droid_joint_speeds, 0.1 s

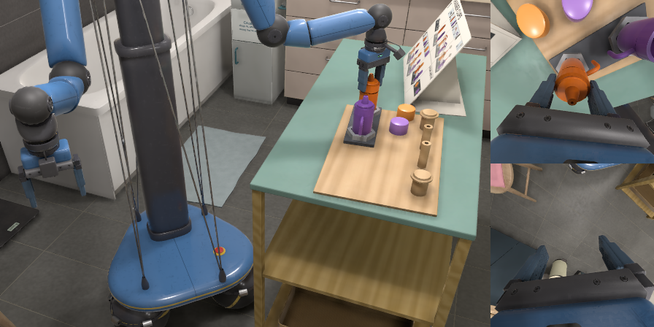R joints 16 12 102 0 -114 -16, 481 -332 181, 0 0 -100, 0 100 0, 94. L joints 73 17 85 0 -101 118, 212 653 124, -1 0 -100, 19 -98 0, 59. Torso joints 815. Base. Camera 1465 -259 886, -76 29 -58, 37 93 -2

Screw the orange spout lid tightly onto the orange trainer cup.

[0.00, 0.00, 0.00, 0.00, 0.00, 0.00, 0.00, 0.02, -0.01, 0.01, 0.04, 0.01, -2.13, 0.41, 0.000, 0.000, 0.000, 0.00]
